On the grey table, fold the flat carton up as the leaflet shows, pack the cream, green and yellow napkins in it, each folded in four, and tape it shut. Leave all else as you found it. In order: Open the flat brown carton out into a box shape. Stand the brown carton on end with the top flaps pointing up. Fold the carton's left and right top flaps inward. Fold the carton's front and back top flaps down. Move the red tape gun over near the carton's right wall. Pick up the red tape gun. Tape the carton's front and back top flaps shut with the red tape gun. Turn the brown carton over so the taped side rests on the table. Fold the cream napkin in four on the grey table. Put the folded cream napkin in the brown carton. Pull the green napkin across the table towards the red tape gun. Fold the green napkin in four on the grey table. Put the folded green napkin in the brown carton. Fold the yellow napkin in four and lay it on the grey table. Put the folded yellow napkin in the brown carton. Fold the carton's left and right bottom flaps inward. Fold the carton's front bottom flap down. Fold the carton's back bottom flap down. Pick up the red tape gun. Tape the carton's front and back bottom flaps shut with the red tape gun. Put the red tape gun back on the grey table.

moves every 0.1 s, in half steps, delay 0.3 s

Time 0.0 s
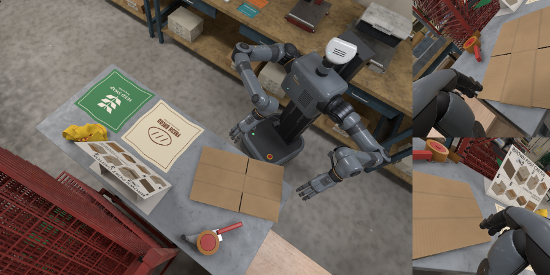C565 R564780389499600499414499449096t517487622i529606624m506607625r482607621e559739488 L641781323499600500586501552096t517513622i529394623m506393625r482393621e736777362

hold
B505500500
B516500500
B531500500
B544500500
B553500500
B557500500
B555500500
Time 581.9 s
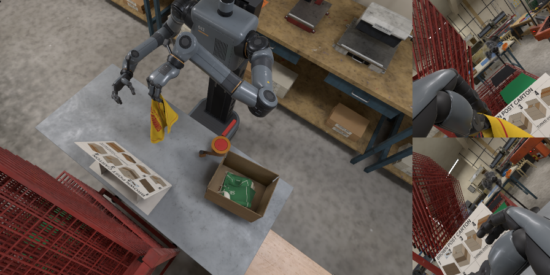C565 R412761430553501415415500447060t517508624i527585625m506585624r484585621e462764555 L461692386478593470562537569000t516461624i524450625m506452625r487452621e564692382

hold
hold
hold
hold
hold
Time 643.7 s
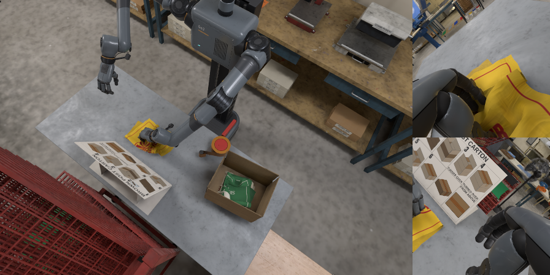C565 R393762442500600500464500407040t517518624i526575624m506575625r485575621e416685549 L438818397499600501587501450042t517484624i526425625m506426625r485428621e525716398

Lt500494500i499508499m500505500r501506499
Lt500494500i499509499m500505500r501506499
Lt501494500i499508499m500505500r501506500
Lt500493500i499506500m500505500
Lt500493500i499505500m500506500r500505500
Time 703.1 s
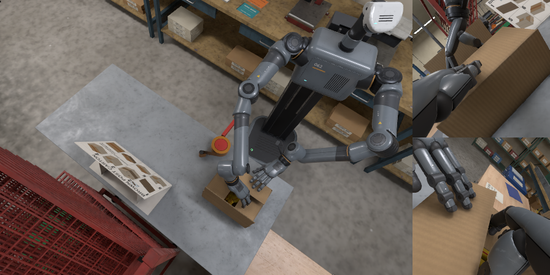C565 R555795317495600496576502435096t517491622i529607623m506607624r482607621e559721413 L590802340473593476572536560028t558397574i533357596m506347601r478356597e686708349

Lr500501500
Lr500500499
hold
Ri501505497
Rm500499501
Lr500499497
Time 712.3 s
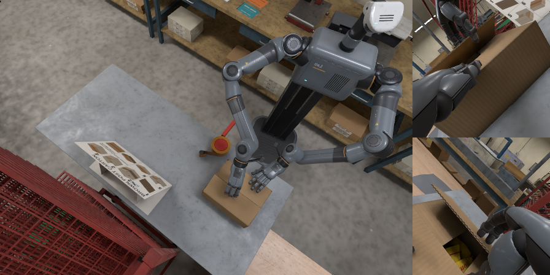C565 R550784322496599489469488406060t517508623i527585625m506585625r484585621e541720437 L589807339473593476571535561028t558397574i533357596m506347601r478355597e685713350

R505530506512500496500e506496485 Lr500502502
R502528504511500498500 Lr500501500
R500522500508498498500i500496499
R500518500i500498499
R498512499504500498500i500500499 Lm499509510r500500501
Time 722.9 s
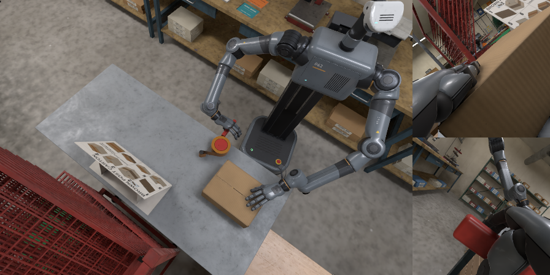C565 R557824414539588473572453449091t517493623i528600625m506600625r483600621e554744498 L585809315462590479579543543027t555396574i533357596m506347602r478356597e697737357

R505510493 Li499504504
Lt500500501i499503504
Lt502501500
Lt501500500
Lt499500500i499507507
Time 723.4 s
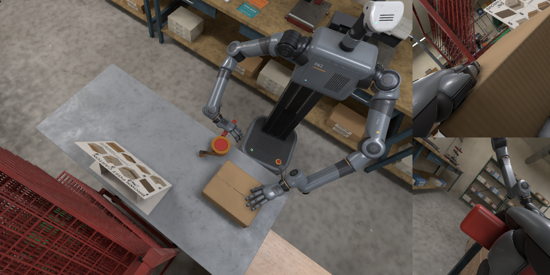C565 R559828412538588473572453449091t517493623i528600625m506600625r483600621e555746497 L585809315462590479579543543027t554396574i533357596m506347601r478356597e697737357

R499502497i500498500m500491500r501493500 Lt501500500i499507507
Ri499487502m500485500r501485501 Lt500500501
Ri499485502m500489502r501485501 L503522499i499504504m500505506
Ri499485501m500486498r501486500 Lt499500500i499503503
Ri499485500m500486498r501486499 Lt498499500
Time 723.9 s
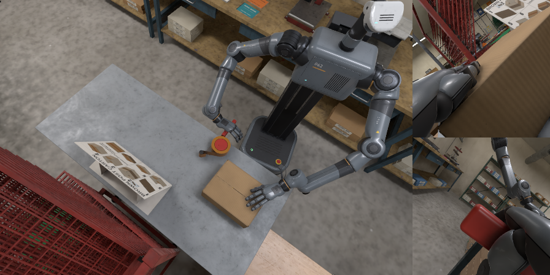C565 R559828412538588473572453449088t517493623i528598625m506596625r483596621e555746497 L584809314462590479579543543027t555396574i533358597m506347602r478356597e697737357

Ri499485499m500486497r501486498 Lm500505505
Ri499485498m500486496r501486497 Lm500504504
Ri499486497m500487495r501486496 Lt497499500m500504505
Ri499486496m500487494r501487496 Lt498500500m500505506
Ri499486496m500488494r501487495 Lt499500500m500505505
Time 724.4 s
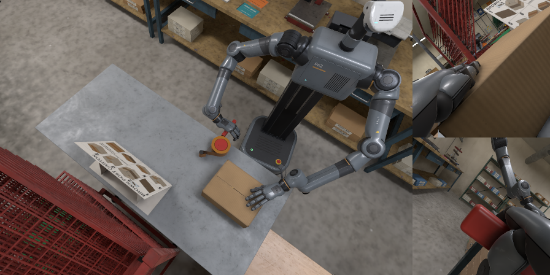C565 R559828412538588473572453449062t517493623i526571626m506571622r485570620e555746497 L585809315462590479579543543027t555396574i533357596m506347601r478356597e697737357

Ri499487495m500488493r501488494 Lt498500500m500508507
Ri499487494m500489493r501488493 Lt497499500m500506506
Ri499487493m500490492r501489493 Lm500506506
Ri499488492m500490491r501490492
Ri499490493m500491491r501490492
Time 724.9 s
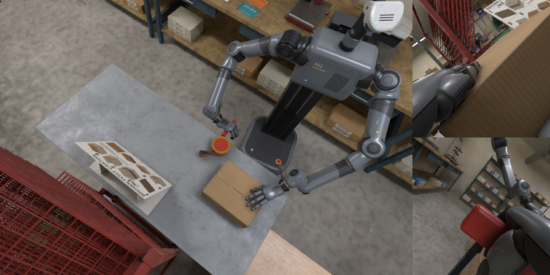C565 R559828412538588473572453449041t517493623i524549619m506551612r487550612e555746497 L585809315462590479579543543027t553396574i533357596m506347601r478356597e697737357

Ri500493494m500492491r501491491
Ri500496495m500493490r501492491 Li499504505
Ri500498496m500493490r501492490
Ri500498496m500494490r500493490
Ri500498496m500495490r500494490 Li499504504
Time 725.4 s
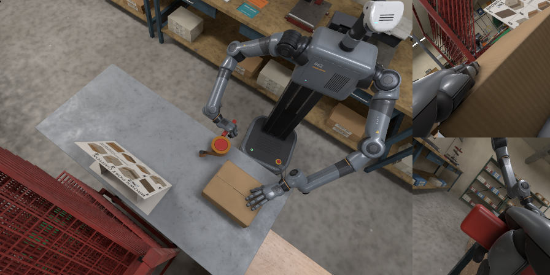C565 R559828412538588473572453449027t517493623i523534608m506538597r488534598e555746497 L585809315462590479579543543027t553395574i533357596m506347601r478356597e697737357

Ri500498496m500496490r500494490
Ri500499496m500498491r500496491
Ri500499496m500499493r500498493 Lr501503502
Ri500499496m500501495r500500495
Ri500499496m500501495r500501496
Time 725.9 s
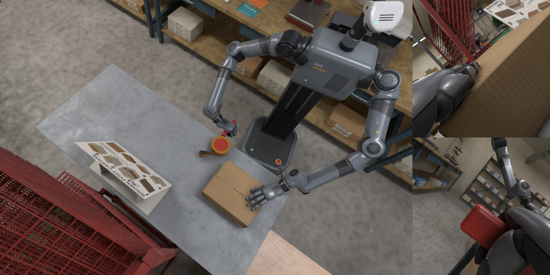C565 R559828412538588473572453449022t517493623i523531602m506530581r489524583e555746497 L584809315462590479579543543027t553395574i533357596m506347601r478356597e697737357

Ri500499496r500501496 Lm500506507r501503503
Ri500499496m500501495r500502496 Li499504505
Ri500500496m500502496r500502496 Lr501503504
Ri500500496r500502497 Lr501502503
Ri500500496r500502496 Lt498499499
Ri500500496 Li499504504r501503504
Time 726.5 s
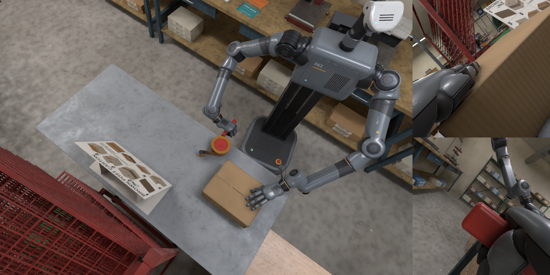C565 R559828412539588473572453449021t517493623i523530593m506531575r488526574e555746497 L584809315462590479579543543027t553395574i533357596m506347601r478356597e697737357

Ri500500496r500502496
Ri500500496r500501495 Lt499500500r501503503
Ri500500496 Lr501502503
Ri500501496
hold
Lt500500501i499505505r500501502
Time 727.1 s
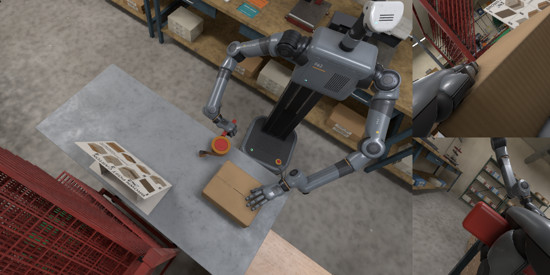C565 R559828412539588473571453448022t517493623i523530586m506531575r488527572e555746497 L584809314462590479579543543026t551395573i533357596m506347601r478356597e697737357

hold
Lt499500501
Lt499500500i499505505m500506506
Lt500501500i499505506r501502502
Lt500501500r500501501
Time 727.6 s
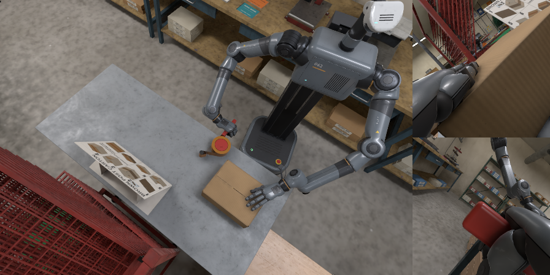C565 R559828412539588473571453448022t517493623i523531583m506531575r488527572e555746497 L584809314462590479579543543026t552395574i533358596m506347602r478356598e697737357

Lt500500501r501502501
Lt500499500i499504505r500501500
R498494499 Li499504504r500501500
R498486499 Lr500500499
R499478497 Lt501501500i499503503m500505505r500500499
R499474497 Lt502501500i499504504r500500498
R498472496 Lt503501500m500504505r500500498
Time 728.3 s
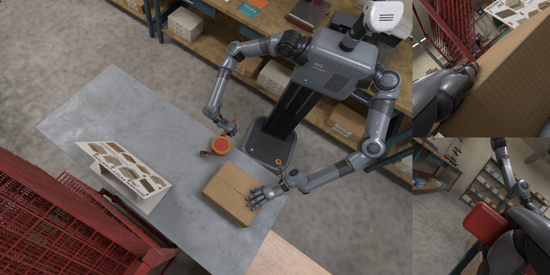C565 R559827412539588473571453448022t517493623i523531583m506531575r488527572e555745497 L584809314462590479579544543025t552395574i533358597m506348602r478357598e697737357

R497470498 Lt501500500r500499496
R499468497e491476513 Lr500498495
R499470497 Lt501501500m500504504r500498495
R498472499 Lt502501500r500499498
R498472499 Lt504502500r500500501
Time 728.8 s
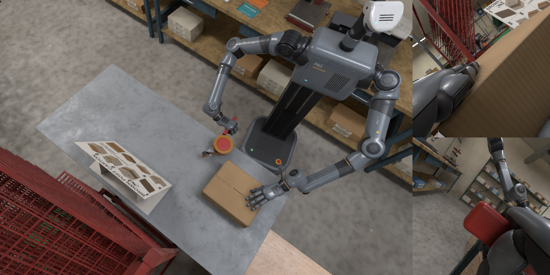C565 R559819412539588474571453448022t517493623i523531583m506531575r488528572e553741500 L585809315462590479579543543026t552395574i533357596m506347601r478355595e697737357

R499476497 Lt503501500m500506506r500500502
R498482496 Lr500501503
R497486498 Lt502500500r500502503
R498490499496500502500 Lt501500500i499505506
hold
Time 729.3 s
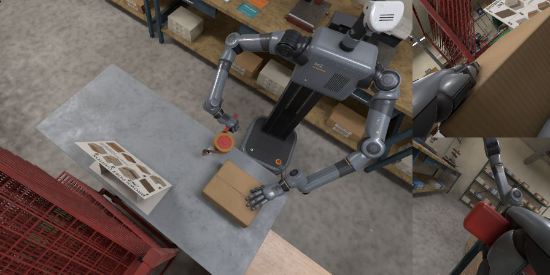C565 R559813412539588474571453448022t517493623i523531583m506531575r488528572e552737503 L585809315462590480579543543027t553396574i533357596m506347601r478354595e697737357

R499498497498500503500
R498498496498500503500 Lt500501500m500506507
Lr500501502
Lt500501500
Lt502501500r500502502
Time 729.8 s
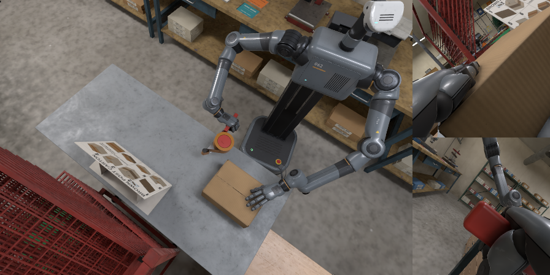C565 R559812412539588473572453448022t517493623i523531583m506531575r488528572e552736503 L585809315462590479579543543027t553395574i533357596m506347601r478355596e697737357

Ri500501496m500503497r500502496 Lt503500500r500501501
Lt505501500r500501501
R498498499496500502500i500501496 Lt503500500
Ri500501496m500502497 Lt499500500r500501501
R499500497498500503500i500501496 Lt499500500
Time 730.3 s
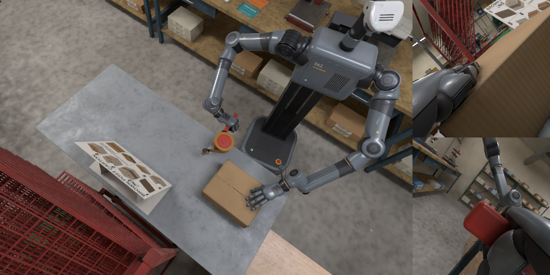C565 R559812412539588473572453448023t517493623i523532580m506532575r488528572e552736503 L585809315462590479579543543027t554396574i533357596m506347601r478355596e697737357

R499500497i500502497 Lt499500500
Lr500502501
Ri500502497 Lr500502502
Ri500501496
Lr500503503
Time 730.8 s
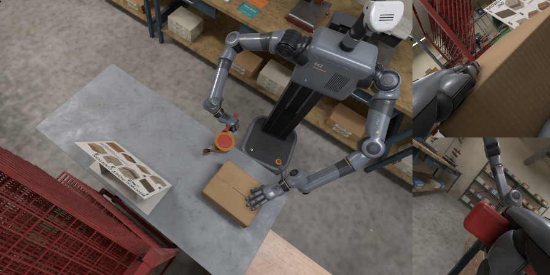C565 R559812412538588473572453449024t517493623i524533576m506532575r488529572e552736503 L585809315462590479579543543027t553396574i533357596m506347601r478355596e697737357

Lr500502502
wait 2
R499482497 Lr500502502
R499466497 Lm499507506
R497454498500502500500 Lr500502503
R495448497504506498500e488462514
R485450490508512496500e485462507 Li499505505
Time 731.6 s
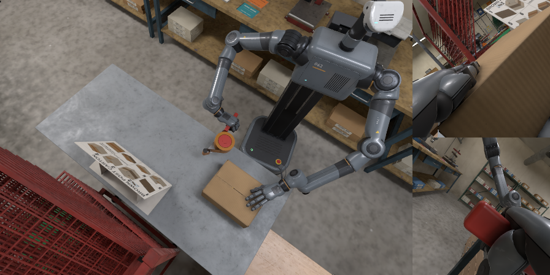C565 R559808412538588473572453449024t517493623i524534575m506532575r488529572e551734505 L584809314462590479579543543027t553396574i533357597m506347601r478356597e697737357

R473456483511518491500e487474498 Lm499505506
R462458478514520490500e486478493
R458456473514520490500e485478490
R462456471514520490500e485478487 Lm499507508
R466458472512520489500e486478488 Lm499507507
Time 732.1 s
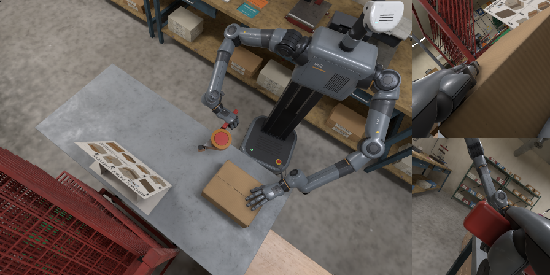C565 R554796410541588477562455435024t517493623i524534575m506532575r488529572e548726505 L585809315462590479579543543027t553396574i533357596m506347601r478356597e697737357

R472458471511520488500e488482489 Lm499506507
R476458471509520487500e495494494 Lt500500501
R476458471509522487500e500500500
R478460472509522487500 Lt499500500
R479460474509520487500e500500500 Lt499500500m499505506
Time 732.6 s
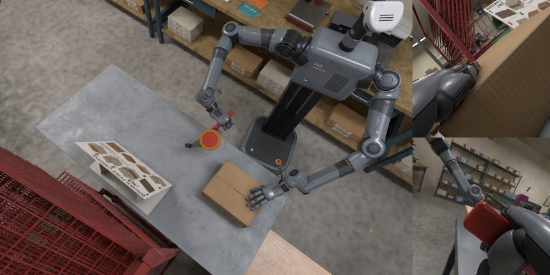C565 R546784402549585481542458420024t517493623i524534575m506532575r488529572e544721502 L584809314462590479579543543027t554396574i533358596m506347602r478356597e697737357

R479460474509520487500e503510499 Lm499505505
R480462472506520487500e499504497 Lm499507507
R480464472505520486500 Lm499508508
R482464470504520483500e498500496 Li499504505m499505505r500502502
R483464471504520483500e501510496 Lm499506505
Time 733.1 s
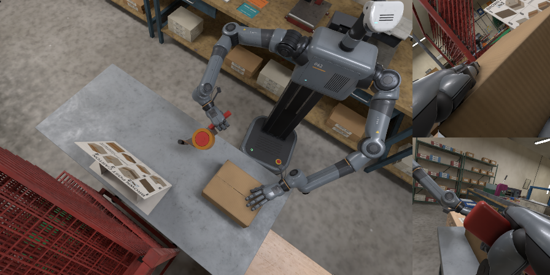C565 R541773396557579478519461410024t517493623i524534575m506532575r488529572e544722502 L584809314462590479579543543027t553396574i533358597m506347602r478356597e697737357

R486466471504520483500e499504497
R486466471504520483500e496496495
R483466471503520485500e499504497 Li499504504m499505506r500502502
R482468473501518484500e504514498
R483470471501518481500e502510497 Lt499499499m499505506
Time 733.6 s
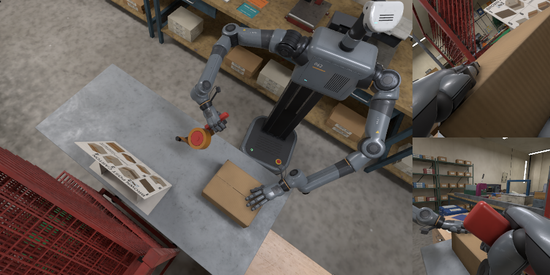C565 R538764388567569471495465406024t517493623i524534575m506532575r488529572e544722501 L585809315462590479579543543027t553396574i533357597m506348601r478356597e697737357

R483470471501520481500e498500496 Lm499506506
R482470473501520484500e499504497 Lm499506506
R484472474501518484500e502512497 Lm499506506
R481472475500518483500e501508496 Lm499506507
R480476476498520482500e498500496 Lm499506507
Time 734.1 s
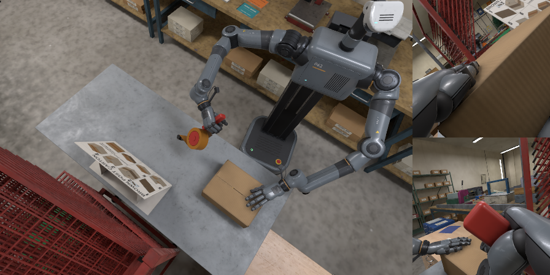C565 R533755381573556460472470409024t517493623i524534575m506532575r488529572e544725500 L584809314462590479579543543026t553395573i533357596m506347601r478356597e697737357

R478476475498520482500e497496498 Li499505505m499506507
R478476475498518482500e498498496 Lt500500501m499506507
R478476475498518482500e501506496
R477480477498520482500e502512497 Lt500501501i499505506m499506506
R477480477495520482500e502510497 Lt499500501m499505505
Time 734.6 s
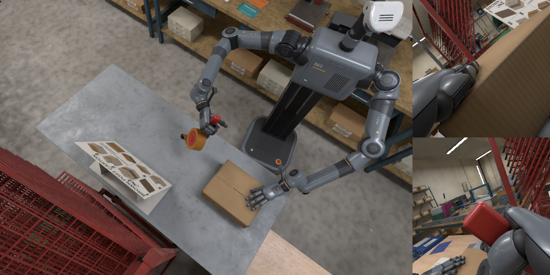C565 R528747374574540447452477415024t517493623i524534575m506532575r488529572e544726499 L584809314462590479579543543026t553395573i533357596m506347601r478356597e697737357

R474480477494518484500e499502497 Li499505506m499505505
R473482479495518482500e496496495 Lt497499500m499506506
R473484479495520482500e497496498 Lt500501500m499506506
R472484481495520482500e499502497 Lm499506506
R471486482495520482500e501508496 Lt500500499m499506506
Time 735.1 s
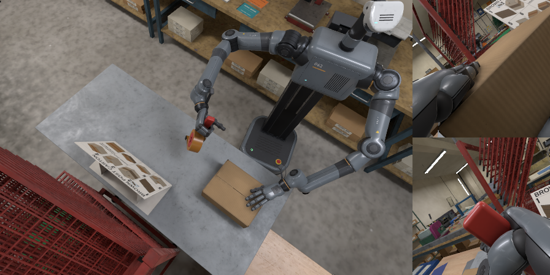C565 R522741368570524433434485426024t517493623i524534575m506532575r488529572e544728497 L584809315462590479579543543027t554395574i533357597m506347601r478356597e697737357

R468488483494520484500e501506496 Lt499499500m499506506
R468488483493520485500e497500493 Lt499499500i499504505m499506506
R467488485491520484500e496494495 Lt498499500m499506506
R467492485493520483500e495492494 Lt499500500i499504504m499506507
R466494486494520484500e495492494 Li499506506m499506507
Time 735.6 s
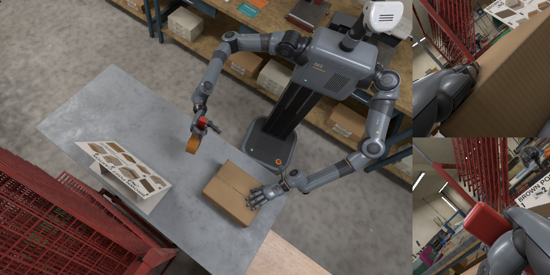C565 R513737363559507420420494440024t517493623i524534575m506532575r488529572e544730496 L584809314462590479579543543026t553395574i533357597m506347601r478356597e697737357

R465494488493522485500e493490493 Lt501501500m499506507
R465494488493522485500e495492494 Li499505505m499506506
R465496488492522487500e494494491 Lt501500500m499506506
R466496489490522486500e494496491 Lt500499500i499504504m499506506
R462496491492524487500e496496492 Lm499506506
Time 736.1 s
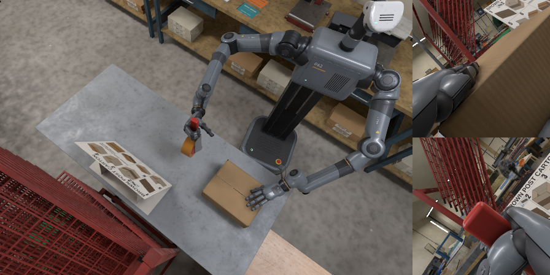C565 R504734360545493411411502455024t517493623i524534575m506533575r488529572e543729494 L584809314462590479579543543026t552395574i533358597m506347602r478356597e697737357

R464500492494524488500e497498491 Lt500501500m499506506
R464490492488526489500e496502485 Lt499500500m499506506
R466498493490526490500e497506483 Lt500501500m499506506
R466504493491526492500e498510482 Lt499500500m499506507r500501502
R467502494491526492500e499512480 Lm499506507
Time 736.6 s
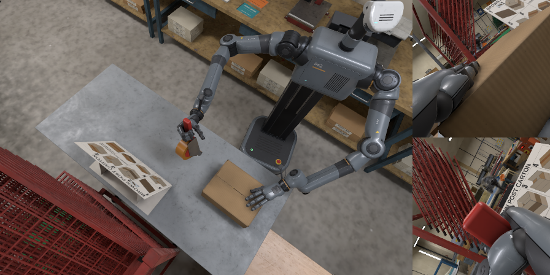C565 R493733358521480404404512476024t517493623i524534575m506533575r488529572e542730490 L584809315462590479579543543026t553395574i533357596m506347601r478356597e697737357

R470502494492526490500e500514478 Lm499506507
R470502494493526493500e501516477 Lt499499500m499506507r501502503
R473502493495526494500e503518475 Li499504505m499506506r501503503
R475504495496528495500e505522472 Lm499506506r501504504
R476504493495528497500 Lt500501500m499505505r501505506
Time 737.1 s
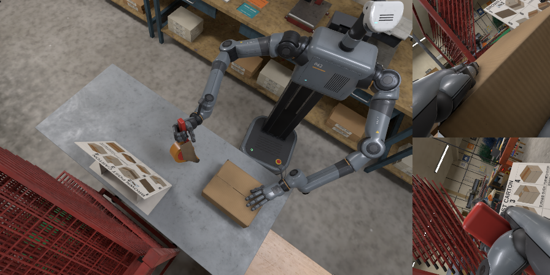C565 R484733357496471404402519498024t517493623i524534575m506533575r488529572e543735484 L584809314462590479579543543026t552395574i533357596m506347601r478355597e697737357

R480502491495528497500 Lt502501500m499505506r500501500
R484500491498528496500 Lt501501500m499505505
R486498493499528497500 Lt502501500i499504504m499505505
R486498493498528499500 Li499504504m499504505r500500499
R490500490499528497500 Lt501500500i499504504m499505505
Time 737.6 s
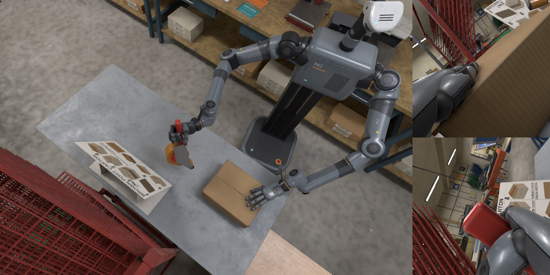C565 R477734357471468410405523523024t517493623i524534576m506533575r488529572e545741475 L584809314462590479579544543026t552395574i533357597m506348602r478357598e697737357

R495498489502528497500 Lm499505505r500500499
R498496489504528498500 Lm499504504r500500499
R501496488504528498500 Lm499505505r500500498
R502494487505528496500 Lm499505505r500500498
R504492488507528497500e504496452 Lm499505505r500500498
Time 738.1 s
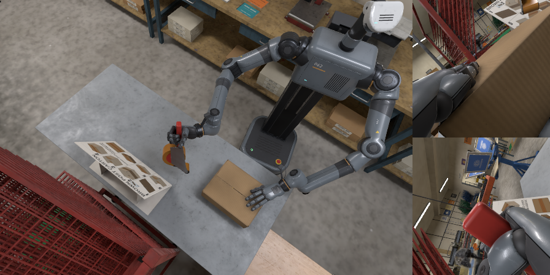C565 R474733356448469420415524547024t517493623i524534576m506533575r488529572e547745464 L584809314462590479579544543026t553395574i533358597m506347602r478356598e697737357

R508490488508526496500 Lm499504505r500500498
R510492490510526492500 Lm499504505r500500497
R514492487513526492500 Lm499505505r500499496
R516492487513524492500 Li499504504m499504504r500501497
R519492486513524492500 Lm499505505r500499496
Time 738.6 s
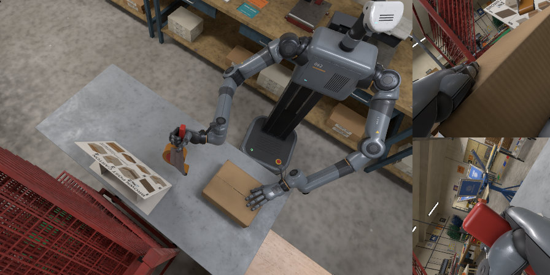C565 R475731354428476434430523568024t517493623i524534576m506533575r488529572e549745451 L584809314462590479579543543026t553395574i533357596m506347601r478355597e697737357

R521492488513524492500 Li499504505m499505505r500500502
R522494489515522489500 Lm499505506
R525494488516520487500 Lm499506506
R527494489517518485500 Lm499506506
R530494489516516487500 Lm499506506r500501502
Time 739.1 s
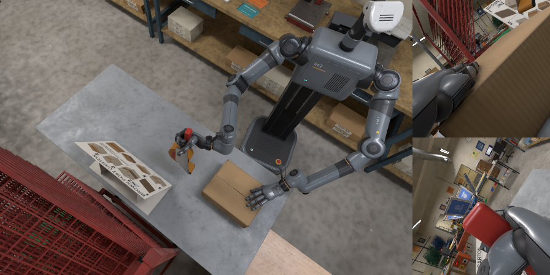C565 R480730352414489450449518584024t517493623i524534575m506533575r488529572e553744439 L585809315462590479579543543027t553395574i533357596m506346600r478355595e697737357

R517498493511510491500 Lm499506507
R506500495 Lm499507507
Lm499506507
Li499505505m499506507r500502502
R499500497502500497500 Lm499506507
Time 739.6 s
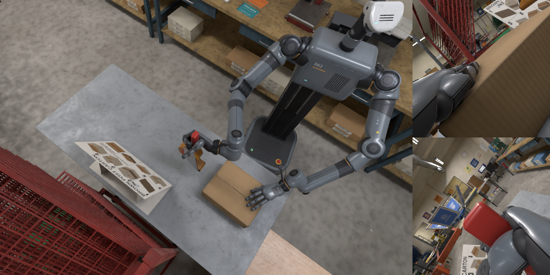C565 R485729351409502460460512591024t517493623i524534575m506533575r488529572e555741432 L585809314462590479579543543027t553395574i533357596m506347601r478355596e697737357

R508498496506504495500 Li499505505m499506507r500501501
R515498493508508491500 Lm499506507r500501501
R517498493508510491500 Lm499506507
R512498494506508495500e515502481 Li499505506m499505505r500502502
R505500496505504496500 Lt500501501m499505505
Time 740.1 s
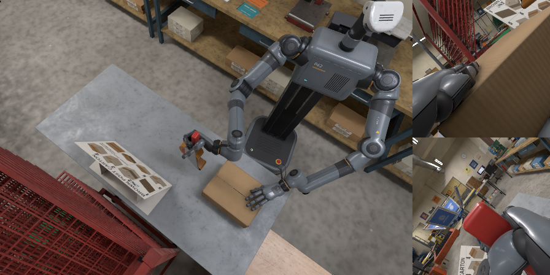C565 R487729351408506462463510592024t517493623i524534575m506533575r488529572e556741430 L584809314462590479579543543027t553395574i533357596m506347601r478355596e697737357

Lm499505505
R499500497 Lm499506506
Lm499506506
Lm499506506
Li499504505m499506506
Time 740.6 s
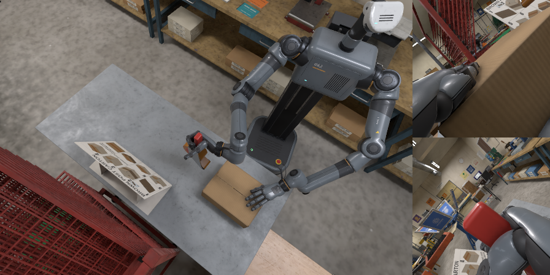C565 R488729351406509466467508594024t517493623i524534575m506533575r488529572e558741428 L584809314462590479579543543027t552396575i533358597m506347602r478356597e697737357

Li499504504m499506506
R501500496 Lt501500500i499505505m499505506
Li499506506m499506506
Li499504504m499506506
Lt500499499i499504504m499506506
Li499504504m499505506
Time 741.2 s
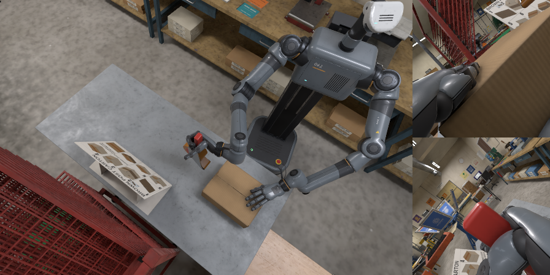C565 R489729350406509466467508594024t517493623i524534575m506533575r488529572e558741428 L584809314462590479579543543027t553396575i533358597m506347602r478356597e697737357

R499504497 Li499504504m499506506
R505512496 Lm499506506
R509520494502498501500 Lm499506506
R514528490501498503500 Li499505505m499506506
R515532489501498503500 Lt500501500m499506507
R517534490501500503500 Li499505506m499506507
R517532490501500503500 Li499504505m499506507
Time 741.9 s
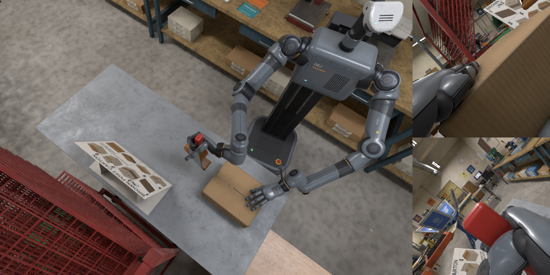C565 R490732350407508465466508594024t517493623i524534575m506533575r488529572e559743428 L584809314462590479579543543026t553395573i533357596m506347601r478356597e697737357

R518532488501498503500 Li499505506m499506507
R517532485502498504500 Lt503501500m499506506r500501502
R519530484 Lm499506506
R520528482502500501500 Lt504501500m499505506
R521526483 Lt503501501m499506506r500501501
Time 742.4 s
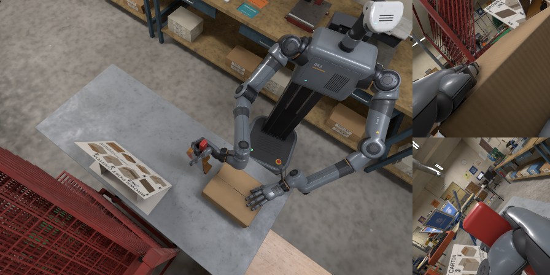C565 R495741347407504464464507593024t517493623i524534575m506533575r488529572e563746427 L584809314462590479579543543027t552396573i533357596m506347602r478356597e697737357

R520524485e512496486 Lt503501501i499505505m499506506r500501502
R516518487503500499500e508494488 Lt501500501i499505505m499506506
R512512486e508496488 Lm499506506
R510510490e507500490 Lt499499500m499505506
R506504492 Li499504505m499505506r500502502
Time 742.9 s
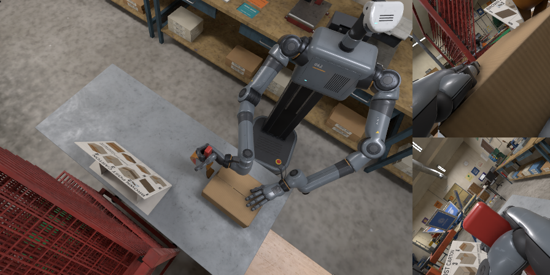C565 R500748344407502464464505593024t517493623i524534575m506533575r488529572e567745423 L585809314462590479579543543027t554396574i533358597m506347601r478355597e697737357

Lt498500499i499504505m499505506r500501501
R499500497 Lt499500500m499505505r500502502
Lm499506506r500501500
Li499504504m499505505
R501500496 Li499504504m499505505r500500499
